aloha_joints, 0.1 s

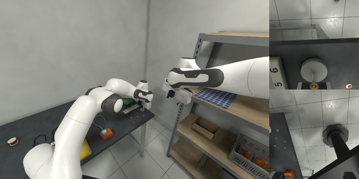R joints 21 -4 3 118 5 64 69, 548 -128 310, 0 9 -100, -73 -68 -6, 80. L joints 18 52 4 73 -4 55 -200, 760 95 45, 0 0 -100, -68 -74 0, 12. Camera -75 17 739, 85 16 -51, 19 -98 0
[0.315, 0.902, 0.066, 1.281, -0.066, 0.961, -3.490, 0.15, 0.372, -0.070, 0.046, 2.059, 0.094, 1.115, 1.200, 1.00]

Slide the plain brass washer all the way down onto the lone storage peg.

[0.314, 0.910, 0.067, 1.280, -0.067, 0.953, -3.489, 0.14, 0.372, -0.069, 0.046, 2.059, 0.094, 1.115, 1.199, 1.00]
